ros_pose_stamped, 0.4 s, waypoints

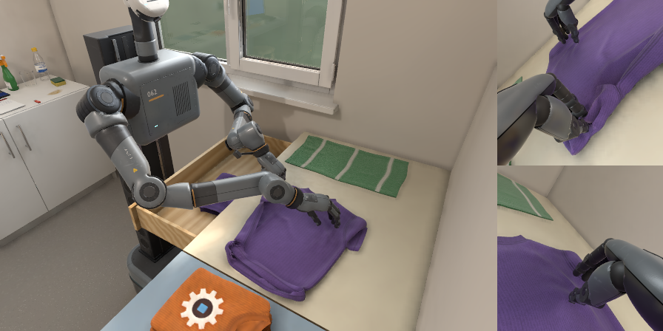R 680 89 176, 26 22 -94, 74 58 34, 27, tips 15 30 126, 26 72 129, 6 75 129, -15 80 126. L 443 148 153, 0 0 -100, -100 -4 0, 0, tips 15 -38 124, 24 -51 125, 6 -51 126, -13 -48 121. Base. Camera 956 -645 911, -51 65 -57, 80 61 -2
right_pose: {position: {x: 0.6796, y: 0.0892, z: 0.1761}, orientation: {x: 0.428, y: 0.888, z: 0.156, w: 0.069}}
right_gripper: {position: 0.0269}
right_thumb: {thumb_x: 0.0155, thumb_y: 0.0303, thumb_z: 0.1257}
right_index: {index_x: 0.0257, index_y: 0.0724, index_z: 0.1287}
right_middle: {middle_x: 0.0056, middle_y: 0.0752, middle_z: 0.1289}
right_ring: {ring_x: -0.0154, ring_y: 0.0802, ring_z: 0.1265}
left_pose: {position: {x: 0.4434, y: 0.1485, z: 0.1525}, orientation: {x: 0.721, y: -0.693, z: -0.001, w: 0.002}}
left_gripper: {position: 0.0000}
left_thumb: {thumb_x: 0.0152, thumb_y: -0.0375, thumb_z: 0.1238}
left_index: {index_x: 0.0238, index_y: -0.0515, index_z: 0.1252}
left_middle: {middle_x: 0.0056, middle_y: -0.0513, middle_z: 0.1255}
left_ring: {ring_x: -0.0126, ring_y: -0.0478, ring_z: 0.1212}
base: {forward: 0.0000, left: 0.0000, turn_left: 0.000}

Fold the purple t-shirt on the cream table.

right_pose: {position: {x: 0.6617, y: 0.0410, z: 0.1941}, orientation: {x: 0.490, y: 0.862, z: 0.121, w: 0.055}}
right_gripper: {position: 0.0960}
right_thumb: {thumb_x: 0.0165, thumb_y: -0.0127, thumb_z: 0.1217}
right_index: {index_x: 0.0287, index_y: 0.1060, index_z: 0.1232}
right_middle: {middle_x: 0.0056, middle_y: 0.1069, middle_z: 0.1240}
right_ring: {ring_x: -0.0177, ring_y: 0.1066, ring_z: 0.1208}
left_pose: {position: {x: 0.4442, y: 0.1484, z: 0.1523}, orientation: {x: 0.718, y: -0.696, z: -0.001, w: 0.002}}
left_thumb: {thumb_x: 0.0224, thumb_y: -0.0780, thumb_z: 0.1013}
left_index: {index_x: 0.0219, index_y: -0.0254, index_z: 0.1115}
left_middle: {middle_x: 0.0056, middle_y: -0.0373, middle_z: 0.1175}
left_ring: {ring_x: -0.0130, ring_y: -0.0479, ring_z: 0.1211}
base: {forward: -0.0001, left: 0.0000, turn_left: 0.000}
